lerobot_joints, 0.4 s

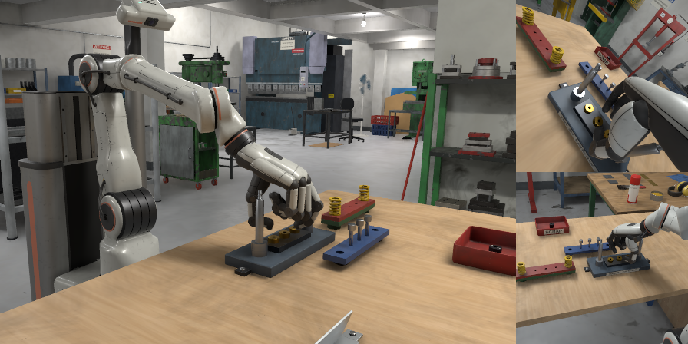R joints 11 -21 126 17 50 -61, 505 8 908, 6 2 -100, 94 34 6, 24, tips 24 32 154, 24 95 156, 9 61 105, -14 58 90, -30 55 83. Torso joints 296. Base. Camera 905 -801 1202, -49 85 -19, 86 50 1
{"j1.pos": 11.5, "j2.pos": -20.7, "j3.pos": 126.0, "j4.pos": 17.1, "j5.pos": 49.5, "j6.pos": -60.8, "grip.pos": 18, "thumb_x.pos": 23.9, "thumb_y.pos": 32.4, "thumb_z.pos": 154.0, "index_x.pos": 24.0, "index_y.pos": 94.7, "index_z.pos": 156.3, "middle_x.pos": 9.2, "middle_y.pos": 61.5, "middle_z.pos": 104.7, "ring_x.pos": -13.7, "ring_y.pos": 57.7, "ring_z.pos": 89.8, "little_x.pos": -30.4, "little_y.pos": 55.5, "little_z.pos": 82.7, "t1.pos": 296.3, "forward.pos": 0.0, "left.pos": 0.0, "turn_left.pos": 0.0}

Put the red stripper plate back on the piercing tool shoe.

{"j1.pos": 11.4, "j2.pos": -21.2, "j3.pos": 123.1, "j4.pos": 14.2, "j5.pos": 53.1, "j6.pos": -59.3, "grip.pos": 14, "thumb_x.pos": 23.9, "thumb_y.pos": 38.4, "thumb_z.pos": 155.0, "index_x.pos": 24.0, "index_y.pos": 94.3, "index_z.pos": 156.0, "middle_x.pos": 9.2, "middle_y.pos": 61.7, "middle_z.pos": 105.2, "ring_x.pos": -13.8, "ring_y.pos": 56.7, "ring_z.pos": 93.2, "little_x.pos": -30.3, "little_y.pos": 56.3, "little_z.pos": 83.7, "t1.pos": 296.2, "forward.pos": 0.2, "left.pos": 0.0, "turn_left.pos": 0.0}
